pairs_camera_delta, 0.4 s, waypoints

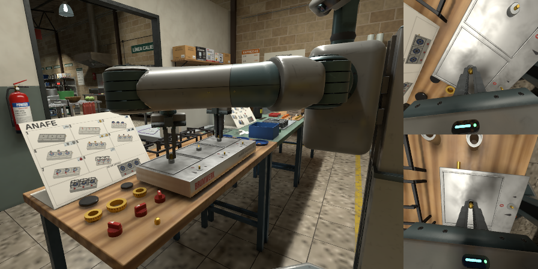R 93 5 1165, 3 98 22, 79 11 -60, 13. L -122 82 862, 3 97 22, 99 -6 13, 13. Base. Camera 375, -3 -97 -23

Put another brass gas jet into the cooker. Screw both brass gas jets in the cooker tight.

R: position x=+0 y=+0 z=+2 rotation rx=+0.5 ry=-0.5 rz=-0.2 grip=+11 | L: position x=+0 y=+1 z=-1 rotation rx=+0.0 ry=+0.0 rz=-0.1 grip=+11 | base forward=+0 left=+0 turn_left=+0.0
